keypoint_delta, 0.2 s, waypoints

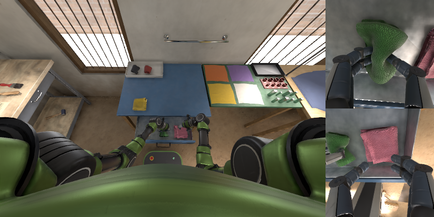R 183 922 271, -10 99 0, 99 10 -1, 46, tips 0 -32 146, 12 31 146, -12 31 146. L 8 1018 282, -2 100 0, 100 2 -1, 24, tips 0 21 144, 12 -21 146, -12 -21 146. Base. Head 0 63. Camera 1705, 0 89 45, 100 0 0

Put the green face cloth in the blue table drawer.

R506497499507501499498499500t500500500i500500500m500500500 L507506500485499500514500500t500496499i500503499m500503499 B500500500 E501500
